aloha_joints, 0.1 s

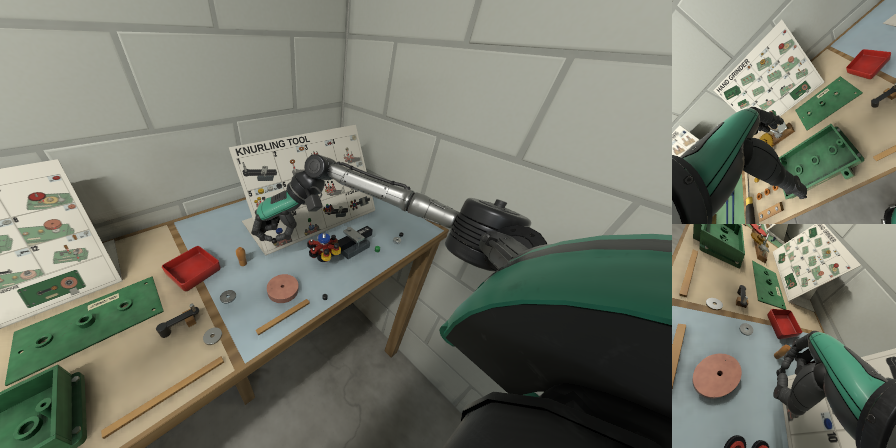R joints 58 53 -53 82 96 -62 -43, 562 -237 945, 4 7 -100, 52 85 8, 1, tips 18 34 107, 19 56 109, 7 45 63, -10 43 56, -22 42 51. L joints 39 61 -14 130 58 -98 41, 439 264 1102, 0 0 -100, -100 0 0, 96, tips 15 12 123, 21 -106 124, 4 -106 125, -13 -107 122, -28 -104 102. Torso joints 299. Base. Head -38 34. Camera 101 -54 1368, 61 -50 -61, -61 -79 4
[0.689, 1.062, -0.238, 2.263, 1.015, -1.703, 0.710, 1.00, 0.015, 0.012, 0.123, 0.021, -0.106, 0.124, 0.004, -0.106, 0.125, -0.013, -0.107, 0.122, -0.028, -0.104, 0.102, 1.014, 0.928, -0.922, 1.436, 1.667, -1.075, -0.748, 0.02, 0.018, 0.034, 0.107, 0.019, 0.056, 0.109, 0.007, 0.045, 0.063, -0.010, 0.043, 0.056, -0.022, 0.042, 0.051, 0.299, 0.000, 0.000, 0.000, -0.657, 0.598]

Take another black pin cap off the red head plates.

[0.688, 1.063, -0.237, 2.262, 1.016, -1.702, 0.709, 1.00, 0.015, 0.012, 0.123, 0.021, -0.106, 0.124, 0.004, -0.106, 0.125, -0.013, -0.107, 0.122, -0.028, -0.104, 0.102, 1.056, 0.851, -0.994, 1.483, 1.528, -1.000, -0.521, 0.00, 0.019, 0.041, 0.103, 0.021, 0.049, 0.105, 0.007, 0.045, 0.063, -0.010, 0.043, 0.056, -0.022, 0.042, 0.051, 0.299, 0.000, 0.000, 0.000, -0.654, 0.597]
